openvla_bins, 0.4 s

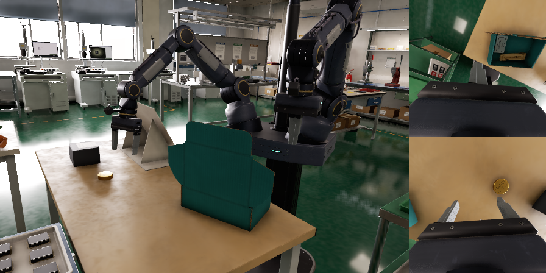R -304 47 1097, -11 99 13, -88 -16 45, 90. L 238 9 781, -4 96 28, -84 -18 51, 0. Base. Camera 1290, 4 -96 -28

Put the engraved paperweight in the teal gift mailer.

73 121 158 127 126 127 209 127 128 128 128 128 128 0 128 128 128
